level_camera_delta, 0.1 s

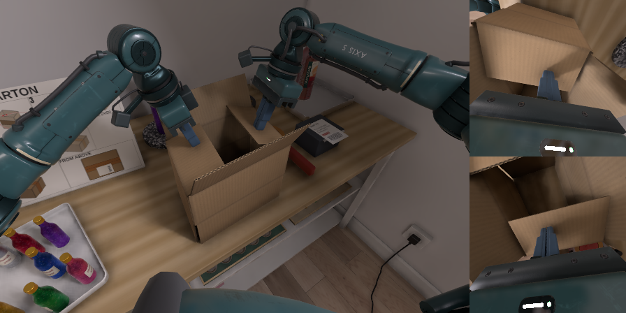R 59 321 447, -30 95 -12, -40 -1 91, 1. L -90 319 386, 28 95 13, -42 0 91, 0. Base. Head -15 44. Camera 1279, 0 69 72, 100 0 0

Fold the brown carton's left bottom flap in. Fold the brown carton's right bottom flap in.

R499515489498500499504 L500513511498502499501 B500500500
